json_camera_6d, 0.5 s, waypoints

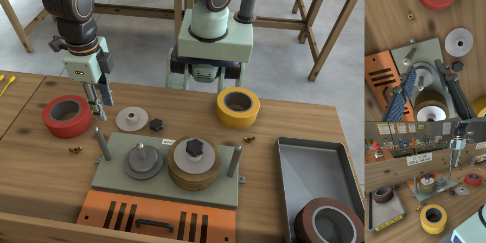R -208 -40 686, -1 64 77, 14 -76 63, 44. Base. Camera 729, 1 -63 -77
{"arm": {"position": [-0.208, -0.040, 0.686], "rotation": [-0.990, -0.114, 0.087, 0.143, -0.759, 0.635], "gripper": 0.044}, "base": [0.000, 0.000, 0.000]}

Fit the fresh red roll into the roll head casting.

{"arm": {"position": [-0.367, -0.065, 0.740], "rotation": [-0.990, -0.118, 0.083, 0.144, -0.759, 0.635], "gripper": 0.044}, "base": [0.000, 0.000, 0.000]}
